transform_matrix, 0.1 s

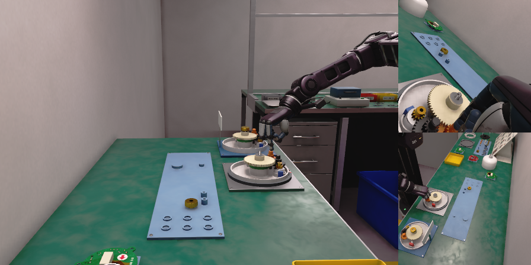R 393 -288 74, 8 21 -98, 85 50 18, 0, tips 17 37 68, 14 40 104, 5 37 63, -8 34 56, -19 32 50. Base. Camera 445 591 332, 16 -96 -24, -99 -16 -1
matrix: -0.520 0.850 0.080 0.393 0.843 0.496 0.207 -0.288 0.136 0.175 -0.975 0.074; gripper: 0.000; thumb: 0.017 0.037 0.068; index: 0.014 0.040 0.104; middle: 0.005 0.037 0.063; ring: -0.008 0.034 0.056; little: -0.019 0.032 0.050
base: 0.000 0.000 0.000

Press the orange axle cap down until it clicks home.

matrix: -0.587 0.808 0.059 0.387 0.798 0.564 0.214 -0.283 0.139 0.173 -0.975 0.082; thumb: 0.017 0.037 0.067; index: 0.014 0.043 0.105; ring: -0.008 0.033 0.056; little: -0.018 0.032 0.051
